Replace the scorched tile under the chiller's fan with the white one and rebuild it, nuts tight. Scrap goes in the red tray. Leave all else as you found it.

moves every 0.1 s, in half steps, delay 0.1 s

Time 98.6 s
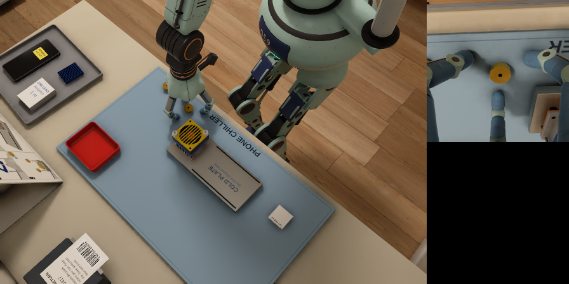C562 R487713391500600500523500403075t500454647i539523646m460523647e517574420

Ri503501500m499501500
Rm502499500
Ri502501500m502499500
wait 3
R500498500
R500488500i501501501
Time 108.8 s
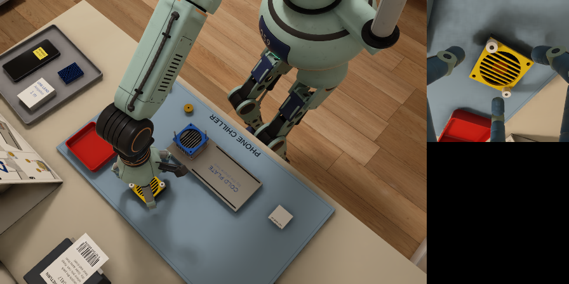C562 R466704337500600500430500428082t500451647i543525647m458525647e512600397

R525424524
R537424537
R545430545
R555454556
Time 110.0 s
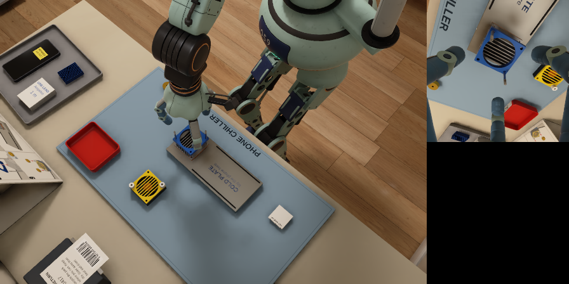C562 R491685362500600500430500429082t500451647i543525647m458525647e529568418

hold
R500516500
R500532500
R500542500
R498546500
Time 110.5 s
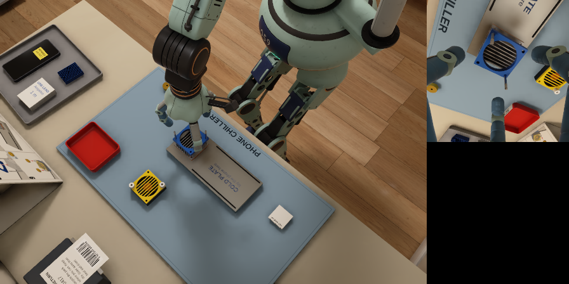C562 R491690362500600500430500429082t500451647i543525647m458525647e527571415

R500542500
R500530500
R500522500
R500516500
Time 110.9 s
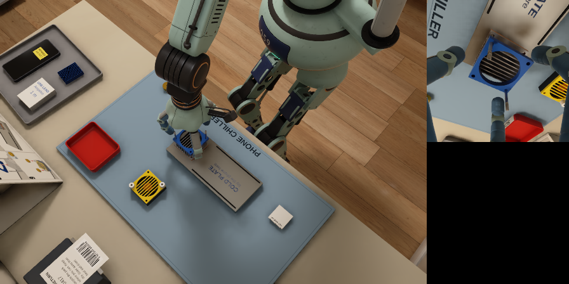C562 R491698362500600500430500428082t500451647i543525647m458525647e525574412

R500510500
hold
hold
hold
Rt500505500i496497500m504497500
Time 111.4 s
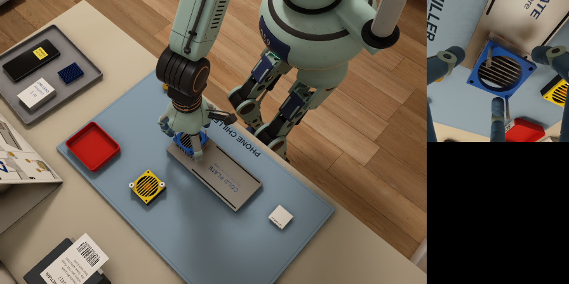C562 R491700362500600500430500429082t500451647i543525647m458525647e524575412

hold
Rt500505500i496497500m504497500
Rt500505500i496498500m504498500
Rt500505500i495498500m504498500
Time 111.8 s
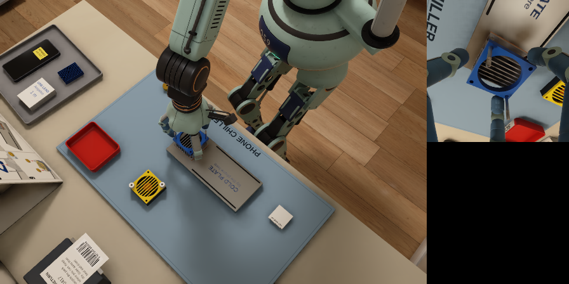C562 R491700362500600500430500429071t500457647i538522647m462522647e524575412

Rt500505500i495498500m505498500
Rt500505500i499500500m501500500
Rt500505500
Rt500505500m500501500
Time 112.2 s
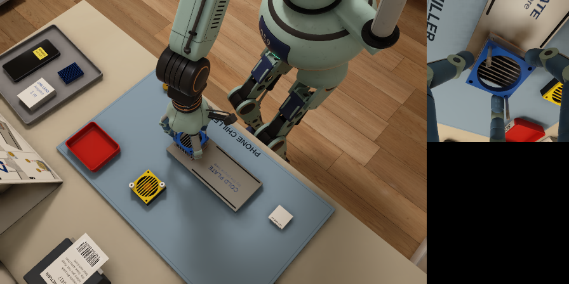C562 R491700362500600500430500429065t500464647i537521647m463521647e524575412

Rt500505500
Rt500505500
Rt500503499i495497499m505497499
Rt500505498i490494498m510494498
Rt500508497i487492497m513492497
R500494500i488494497
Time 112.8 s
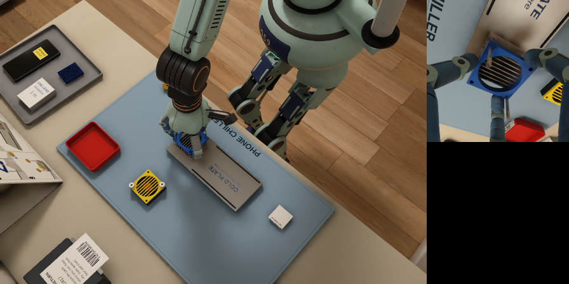C562 R491700362500600500430500429061t500467646i536520647m464520646e524575412

R500482500m512494497
R500470500
R500462500
R500456500m512495498
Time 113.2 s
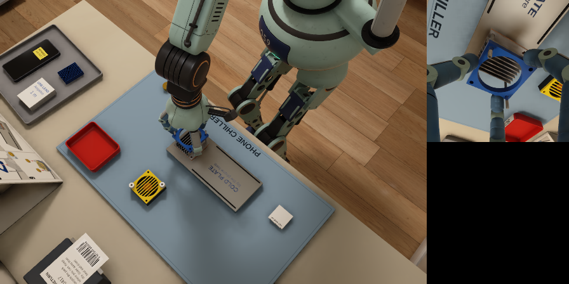C562 R491694362500600500430500429060t500467646i536519646m464519646e526572414

R500454500
R498458491
R499466479i487497498m512497498
R499478459
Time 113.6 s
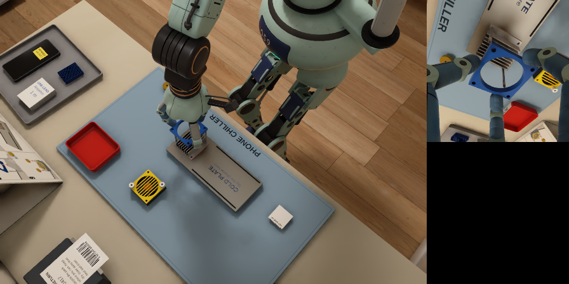C562 R491685360500600500430500429058t500470646i536519646m464518646e529569417

R498488438
R496496419i487497497m513497497
R495502406t500504499
R495516406m514497497
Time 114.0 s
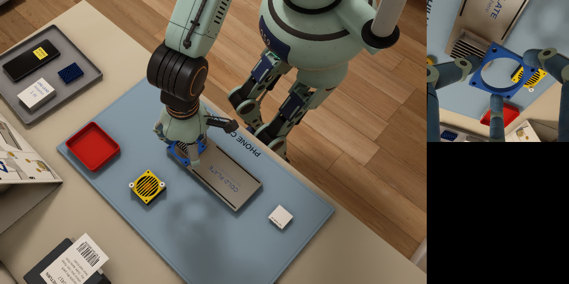C562 R490683343500600501430501429058t500470645i535519646m464519646e527577407

R496536411
R497552417m513498497
R498562421
R499568434i487497497
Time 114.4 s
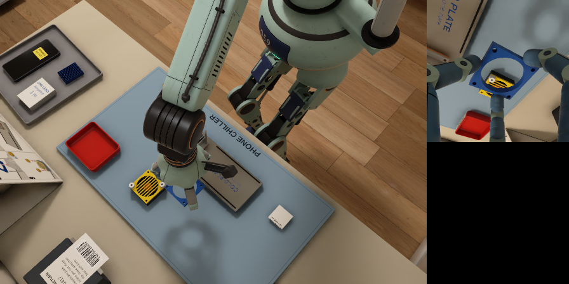C562 R489693325500600501430501429058t500470645i536519646m465520646e524593393

R499572451t500503499m514497497
R498566471
R498556489i486498497
R498542498m513497497
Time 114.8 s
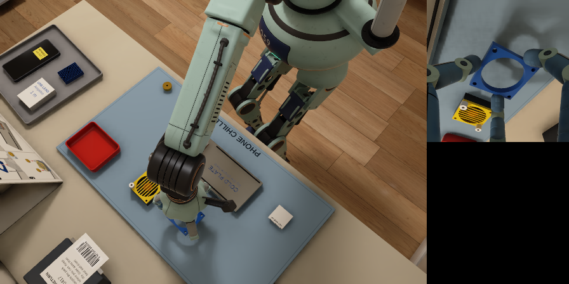C562 R489706317500600501430501428058t500471645i536520646m465520646e523604387

R500526502
R500516500
R502514500t500502499m513498497
R502510500
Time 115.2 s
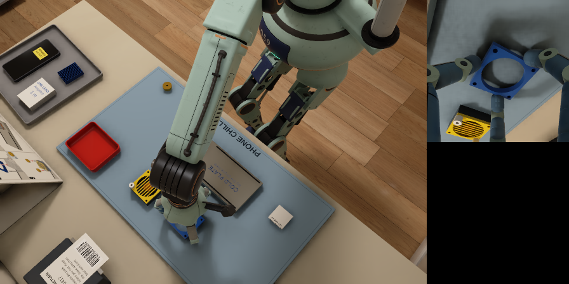C562 R489712317500600500430500429058t500471645i535520646m465520646e522608385

R500504500m514498497
Rt500502500
hold
Rt500501500
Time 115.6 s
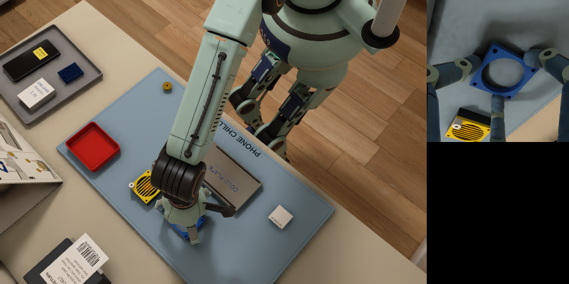C562 R489713317500600500430500428058t500471646i535520646m465520646e522608385

Ri493499499m507499499
Rt500500499i499500500m501500500
Rt500498500i502501500m498501500
Rt500496500i503502500m497502500
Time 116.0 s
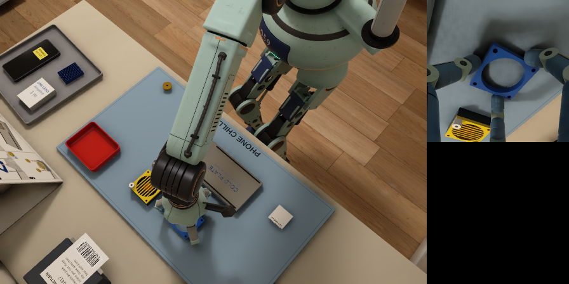C562 R489713317500600500430500428060t500470645i537521646m463521646e522608385

Rt500485501i509505500m491506500
Rt500485501i510506500m490506500
Rt500488501i510506500m491506500
Ri507505500m495503500
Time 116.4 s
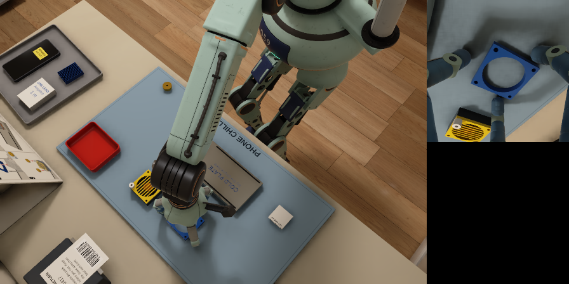C562 R489713317500600500430500428084t500455646i545526646m454526646e522608385

Rm500501500
Rt500499500m502499500
R500500500t500499500i501501500
Ri499499500
R500492500i497498500
R500480500
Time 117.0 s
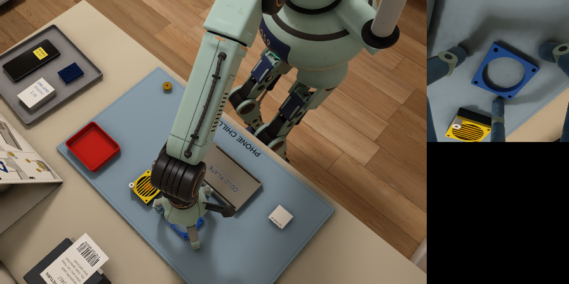C562 R489713317500600500430500428088t500452647i549528646m454527646e522608385

R501466504i495497500m503498500
R500450508i495497500m504498500
R501436523
R501428549m502499500
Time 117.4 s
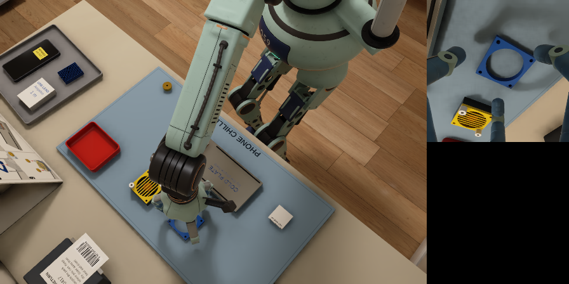C562 R489705318500600500430500428083t500452647i544526646m457525646e523603387

R502428570
R504432581
R504444591
R504468597
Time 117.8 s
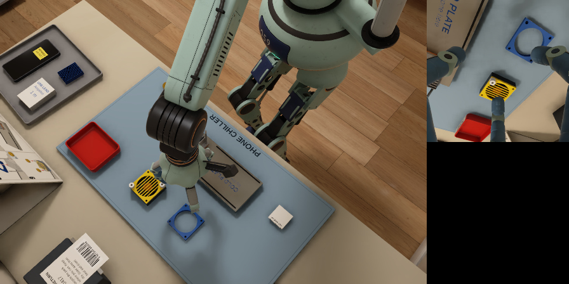C562 R490688334500600499430499429081t500452647i542524646m458524646e526581403

R505486602
R505496595
R504500581
R503500560
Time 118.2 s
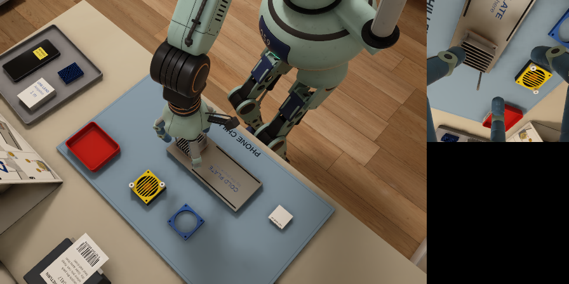C562 R491686356500600499430499429081t500452647i542524646m458524646e528570416

R502500537
hold
hold
hold
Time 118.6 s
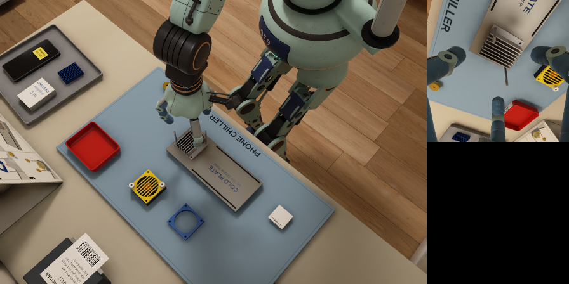C562 R491686362500600500430500429081t500452647i542524646m458524646e529568418

R500518500t500505500i496497500m504497500
R500536500
R498552500t500505500i496498500m504497500
R500558500t500505500i496498500m504498500
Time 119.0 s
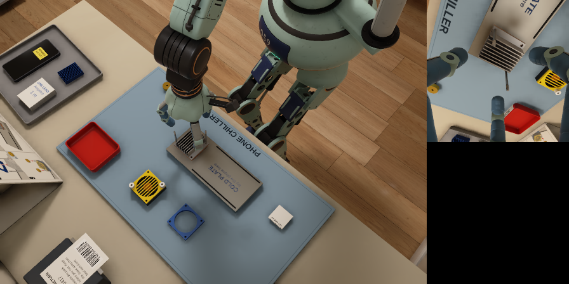C562 R491691362500600500430500428073t500456647i539522646m461522647e527571415

R500552500t500504500i496498500m504498500
R500538500t500501500i499500500m501500500
R500528500t500504499i494497499m506497499
R500520500t500501500i498499500m502499500
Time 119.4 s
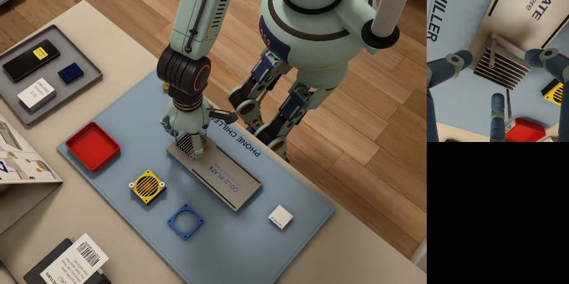C562 R491701362500600500430500428066t500460647i536521647m464521647e524575411

R500510500t500504499i496497499m504497499
Rt500499500i500500501m499500500
hold
hold
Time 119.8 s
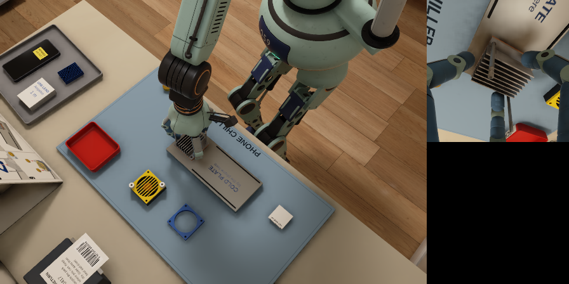C562 R491703362500600500430500429061t500461646i534519647m467519646e524576411

Rt500504501i496497500m503498501
Ri495497500
Rt500505500m504498500
Rt500506500i495497500m505498500
Rt500506500i495497500m505498500
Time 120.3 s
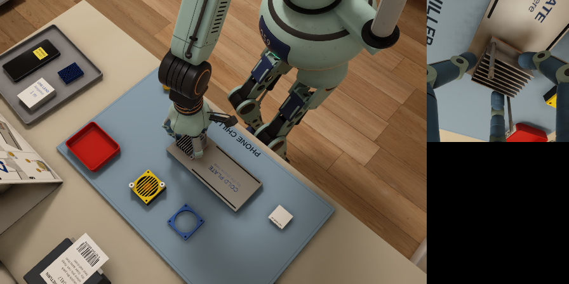C562 R491703362500600500430500429052t500466647i529517647m470517647e524576411

Rt500505500i495497500m504498500
Rt500501500i499500500m504497500
Rt500504498i495498498m504497498
Rt500509497i490494496m509495497
Rt500513495i484491493m514493494
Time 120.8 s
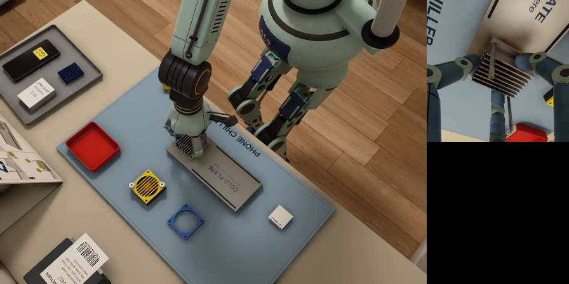C562 R491703362500600500430500429045t500470647i527515647m473515647e524576411

R500494500t500512496
R498482500i485493494
R498468498i485494495m514494495
R498456498
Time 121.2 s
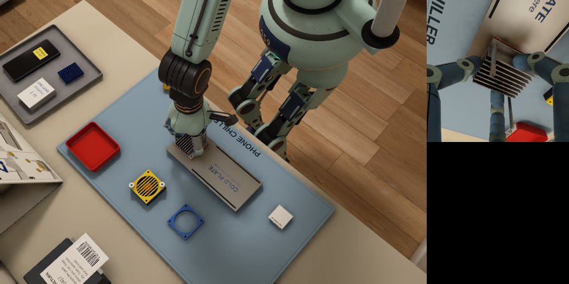C562 R491701363500600500430500429041t500472646i526513646m474514646e525574412

R498452500
R498450500
R498450498
R498452498
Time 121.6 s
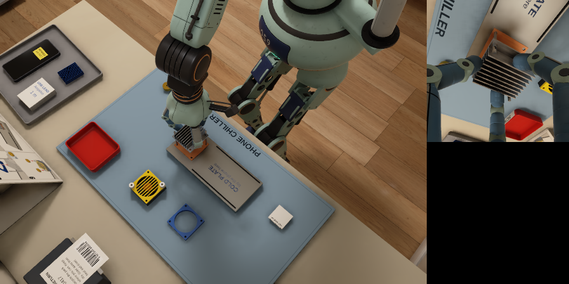C562 R491690363500600500430500429041t500472646i526513646m474514646e528570417

R493456505
R482468516t500508497i484495494m515496495
R466478531
R450488548
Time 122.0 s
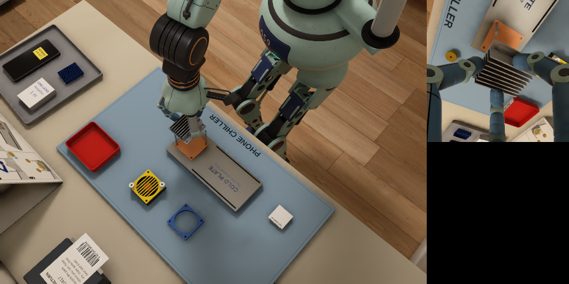C562 R489682365500600500430500429040t500474645i525513646m474514646e529567421

R437498561
R431508566
R434530563t500507498i484496494m516496494
R445558553
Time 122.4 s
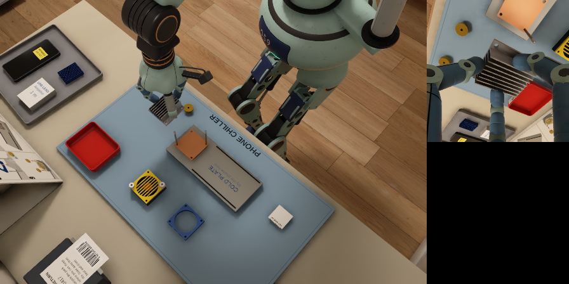C562 R475683378500600500430500429040t500474645i525513646m474514646e523567426

R458578540
R469584528
R481578518
R494564509
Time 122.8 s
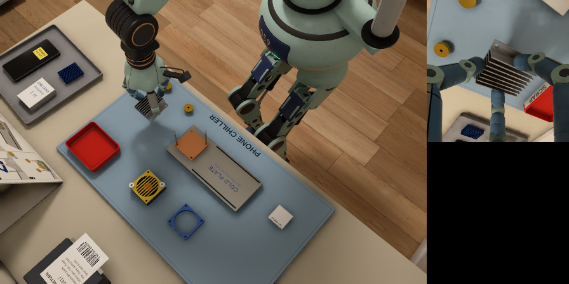C562 R466700386501600500430501429040t500475645i525514646m474515646e513576423

R500548502t500505498i483496494
R500530500
R500518500
R502514500m516496495
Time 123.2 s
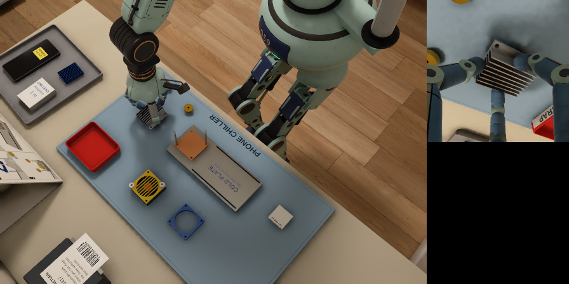C562 R466709387500600500430500428040t500475645i525514646m474515646e510580420

R500510498
Rt500505499m516497495
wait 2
Rt500502499i491498498m508499498
Rt500500499i499500500m501500500
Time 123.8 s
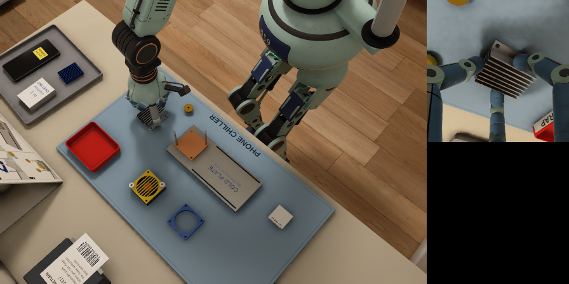C562 R466710387500600500430500429040t500474646i525513646m474514646e509580420

Rt500498500i502501500m498501500
Rt500496500i503503500m497502500
Rt500488500i509506500m491506500
Rt500478500i517511500m482512500
Rt500482500i514509500m487509500
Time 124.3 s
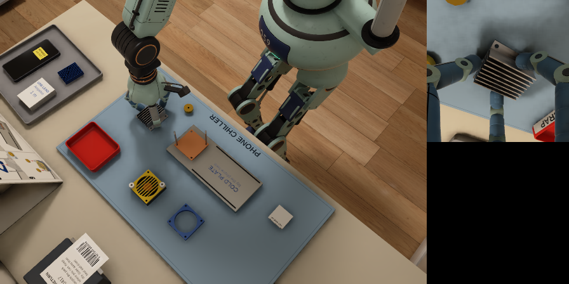C562 R466711387500600500430500429055t500465646i531517647m468517646e509581420

Rt500490500m493505500
Ri502502500
hold
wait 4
R500492500
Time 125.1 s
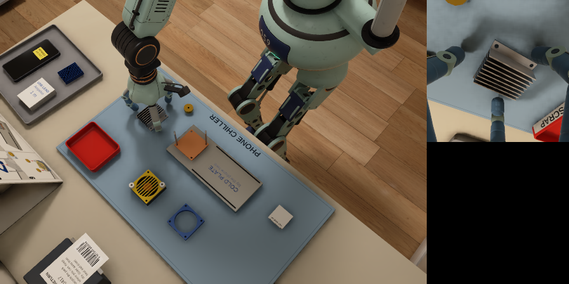C562 R466711387500600500430500429082t500451646i542525647m458524646e509581420

R500482500
R502472500
R505460497
R511446488
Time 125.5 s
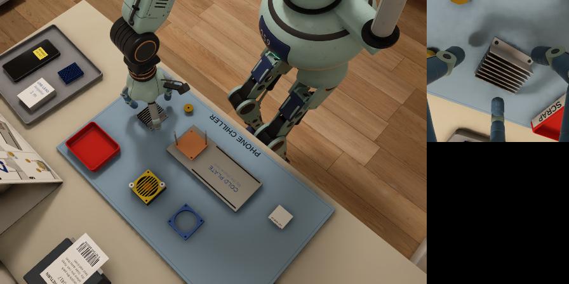C562 R466706387500600500430500429082t500451646i542525647m458524646e512577422

R521434480
R531428470
R540428458
R549448450
